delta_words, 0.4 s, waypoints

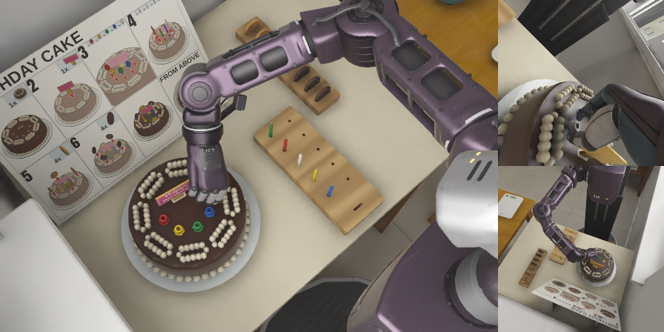R -80 878 329, -27 95 -13, 37 -3 -93, 9, tips 13 24 104, 12 55 106, 6 37 61, -8 34 55, -18 33 47. Base. Camera 991, -1 92 40, 100 1 0

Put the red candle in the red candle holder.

R up 63 near 1 close 1t500500500i500500500m499500501r500500500l500500502 B500500500
